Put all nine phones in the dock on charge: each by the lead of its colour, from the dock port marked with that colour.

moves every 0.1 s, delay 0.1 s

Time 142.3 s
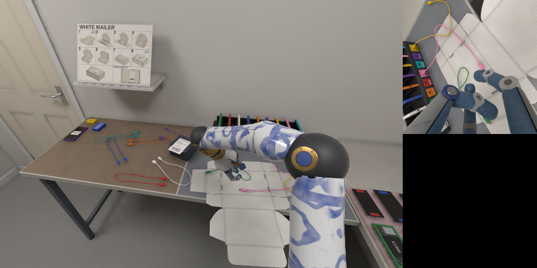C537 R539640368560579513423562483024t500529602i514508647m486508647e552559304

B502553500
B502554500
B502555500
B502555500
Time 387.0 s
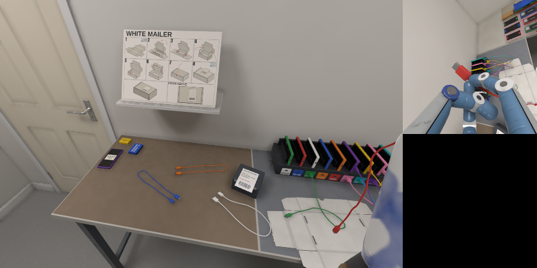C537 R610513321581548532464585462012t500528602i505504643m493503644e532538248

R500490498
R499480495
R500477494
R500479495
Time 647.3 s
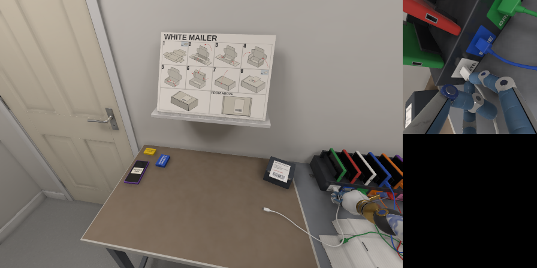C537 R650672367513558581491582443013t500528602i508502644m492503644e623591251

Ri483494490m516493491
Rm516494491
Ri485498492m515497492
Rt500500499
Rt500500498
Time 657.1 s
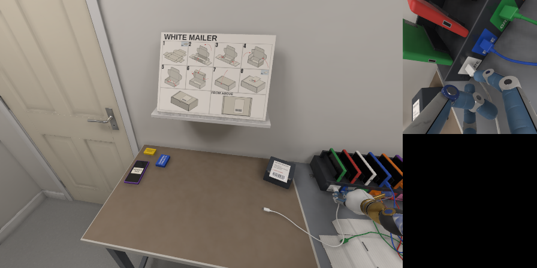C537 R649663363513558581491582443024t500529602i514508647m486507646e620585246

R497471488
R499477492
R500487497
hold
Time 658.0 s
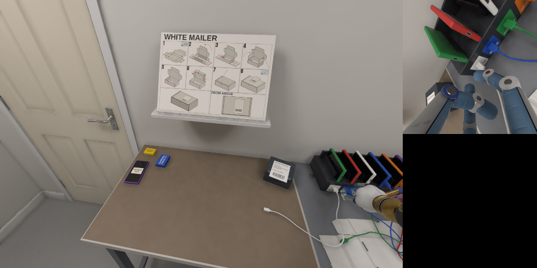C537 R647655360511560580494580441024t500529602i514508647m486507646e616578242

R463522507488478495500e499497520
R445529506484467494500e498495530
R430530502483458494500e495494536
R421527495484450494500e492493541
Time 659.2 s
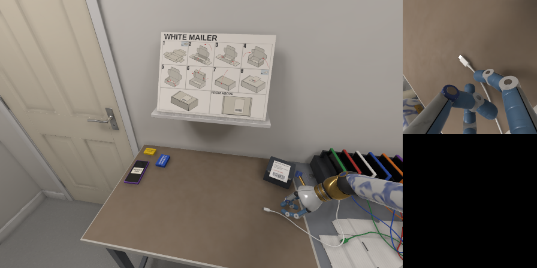C537 R583670349440579515577562482024t500529602i514508647m487507646e607573275

hold
R500499500500500500500
R498500501
R493503502500502498500
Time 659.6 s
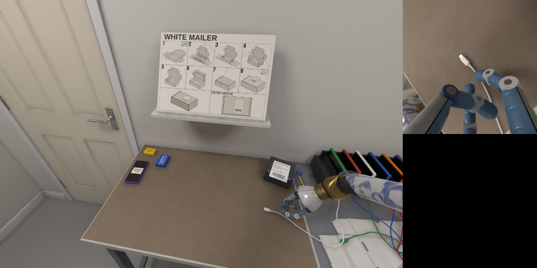C537 R582670349440579514577562481024t500529603i514508647m487507646e607573275

R487506504499503496500
R483510505499504495500
R485512505499504496500
R491511502
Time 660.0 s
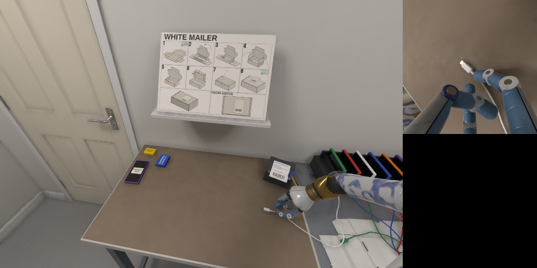C537 R576674351446583516579556476024t500529602i514508647m487507646e604571278

R496509501
R497509501
R497508501
hold
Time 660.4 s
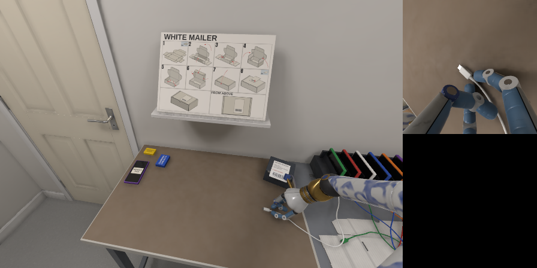C537 R575678352446583516579556476023t500529603i513507646m487507646e604572280

hold
R498499501
R497497501i500501500
R497499501
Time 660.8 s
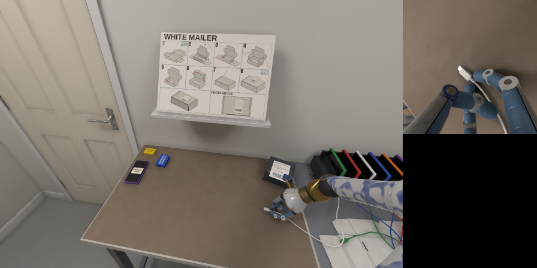C537 R574677352446583516579556476023t500529602i513508647m487507646e604572280

R499502500
R500503500
hold
Rt500500499i500501501m500501501
Rm500502501
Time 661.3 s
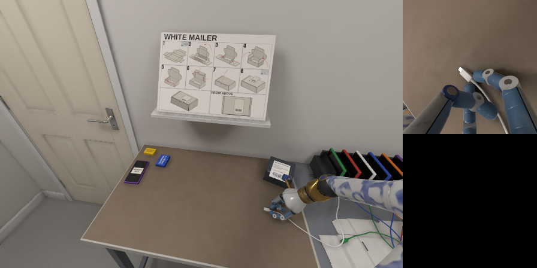C537 R574678352446583516579556476023t500529602i513507646m487507646e604572281

Ri494498500m507498500
Rt500500501i489495495m511496495
Ri491496495
Ri494497496
Rt500500498m505499497
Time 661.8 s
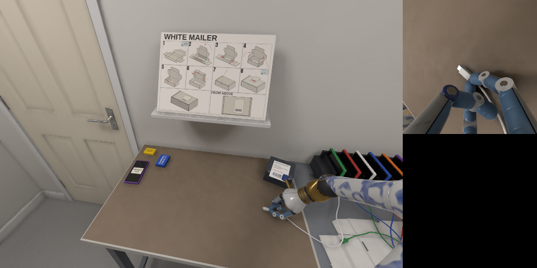C537 R574678352446583516579556476013t500529603i507503644m493504644e604572281

Rt500499498
Ri495500498
hold
Rt500500501
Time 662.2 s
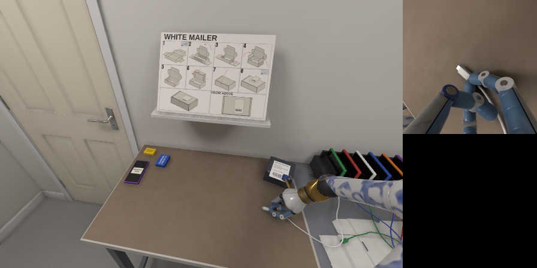C537 R574678352446583516579556476012t500528601i507503644m494503644e604572281

hold
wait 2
R500497500t500500497
R500494500t500500498
R500490500
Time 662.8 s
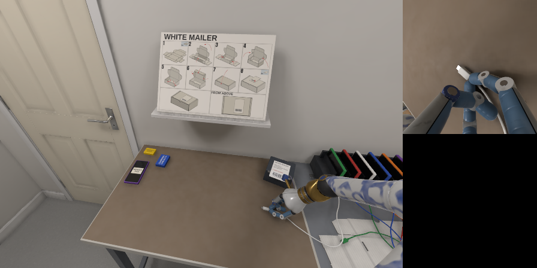C537 R574677352446583516579556476013t500528600i507503644m494504644e604572280

R500487500
R499488500t500500501
R499492500t500500502
R500496500
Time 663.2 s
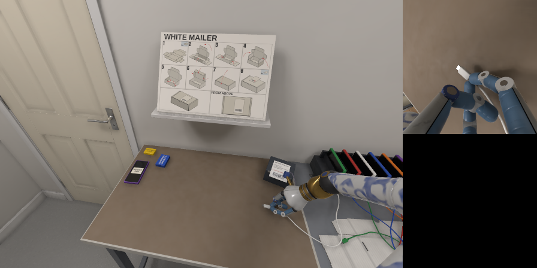C537 R574672352446583516579556476013t500528601i507503644m494504644e602569279

hold
hold
hold
R500496500e501499498
R500491500e499497496
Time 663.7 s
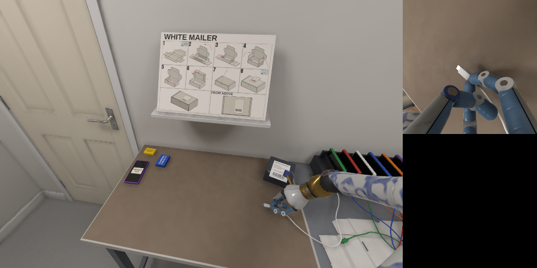C537 R574672352446583516579556476013t500528601i507503644m494504644e602569278

R501484500500500499500e495491494
R502477500500501498500
R510477500502504496500
R518481499505506492500
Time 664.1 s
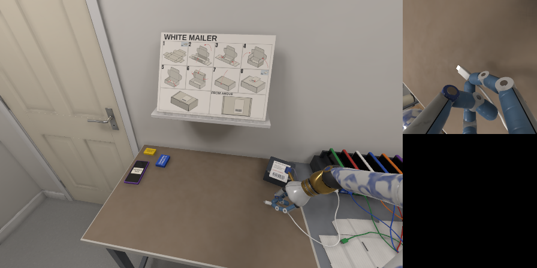C537 R575665352448584518580555475013t500528601i507503644m494504644e598563275

R525485499507508489500
R528489499507510487500
R530492499507511486500
R530494499508511486500
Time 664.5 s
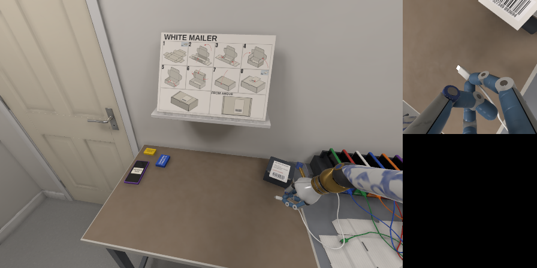C537 R588659352469589534585542468013t500528602i507503644m494504644e591554268

R530495499508511485500
R531496499507511485500
R530496500507511485500
R530497500508511486500
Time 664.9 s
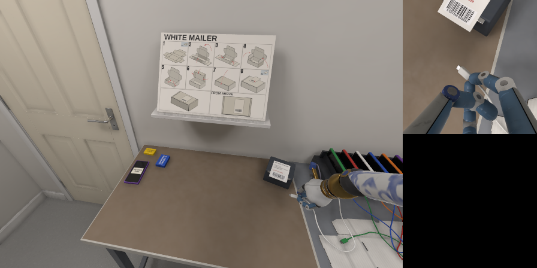C537 R600657352491589545587529460013t500528601i507503644m494504644e584549265

R530497500508512485500
R530497500508512485500
R530497500508511485500
R530498500508511485500
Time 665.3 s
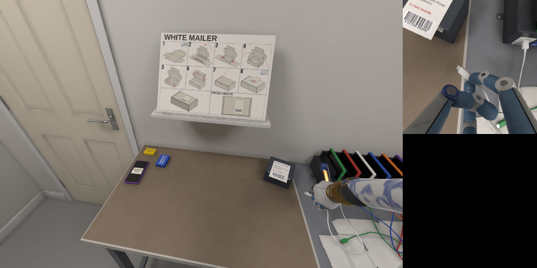C537 R614656353518582555584517448013t500528602i507503644m494504644e578547266

R530498500508511485500
R530497500508511486500
R531497500507512485500e492504522
R530498500507512485500e496507524
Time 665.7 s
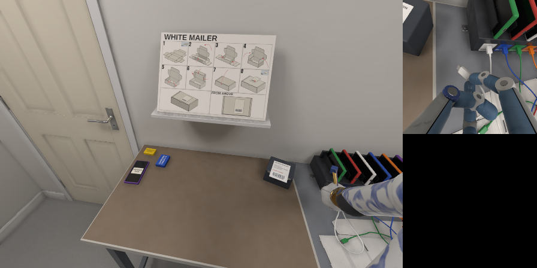C537 R628654353543568559577507436013t500528601i507503644m494504644e575548274

R530498501507511485500e503510523
R531498500508512485500
R530499500508512485500
R530500501508511485500
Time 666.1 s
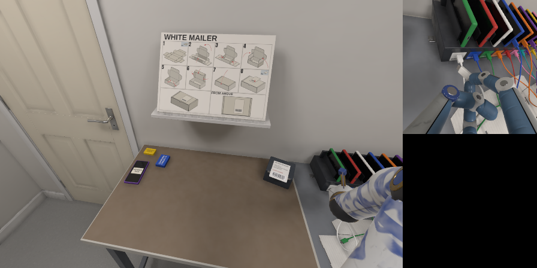C537 R642652353565550557566500424013t500528601i507503644m494504644e578553283

R531500501508511485500
R531499501507512485500
R531500502508512485500
R531502502508511486500
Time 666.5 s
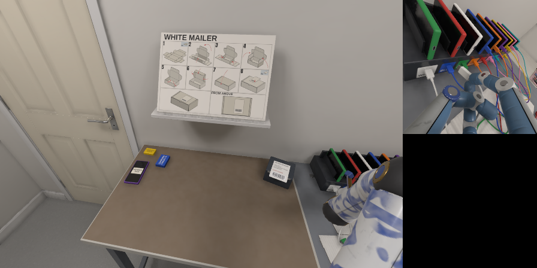C537 R656651353583528549552496414013t500528602i507503644m494504644e584563293

R531504502508511486500
R528505504507510486500
R521507509505508490500
R514507513503505494500
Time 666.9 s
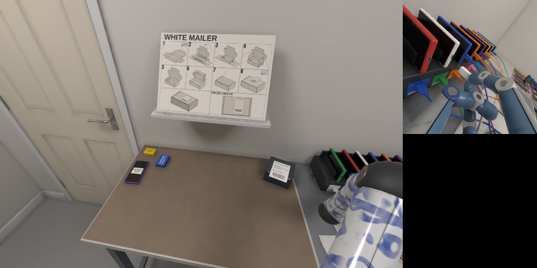C537 R669652354593506537538497407013t500528601i507503644m494504644e590576302

R507505514502502497500
R503503512
R501501507
hold
